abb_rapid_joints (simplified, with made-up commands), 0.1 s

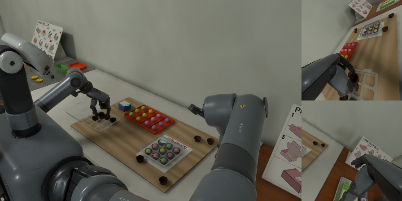R joints 55 118 -42 117 -81 61 -146, 481 -326 242, -1 1 -100, 99 -13 -1, 96, tips 17 -13 122, 29 106 123, 6 107 125, -18 107 121. L joints -3 50 16 127 71 -86 -13, 473 346 80, -1 0 -100, -80 60 1, 17, tips 17 -22 123, 25 -67 125, 6 -44 72, -13 -41 63. Torso joints 535. Camera -87 -590 750, 60 63 -49, 72 -69 -1
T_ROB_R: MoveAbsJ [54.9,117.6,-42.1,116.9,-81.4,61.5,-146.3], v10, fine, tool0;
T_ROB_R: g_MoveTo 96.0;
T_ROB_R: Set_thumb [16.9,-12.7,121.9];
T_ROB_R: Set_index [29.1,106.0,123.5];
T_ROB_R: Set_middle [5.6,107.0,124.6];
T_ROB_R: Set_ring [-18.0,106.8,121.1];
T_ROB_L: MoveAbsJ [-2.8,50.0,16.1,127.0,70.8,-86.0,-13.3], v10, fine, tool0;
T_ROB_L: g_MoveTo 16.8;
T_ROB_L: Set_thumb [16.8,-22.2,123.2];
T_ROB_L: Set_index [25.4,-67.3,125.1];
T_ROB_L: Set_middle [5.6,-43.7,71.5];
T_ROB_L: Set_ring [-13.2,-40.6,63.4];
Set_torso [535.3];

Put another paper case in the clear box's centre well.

T_ROB_L: MoveAbsJ [-4.4,49.4,17.0,125.7,66.6,-84.1,-9.7], v200, fine, tool0;
T_ROB_L: g_MoveTo 1.9;
T_ROB_L: Set_thumb [17.1,-24.2,123.1];
T_ROB_L: Set_index [24.7,-64.9,125.2];
T_ROB_L: Set_middle [5.6,-43.7,72.0];
T_ROB_L: Set_ring [-13.1,-40.6,63.9];
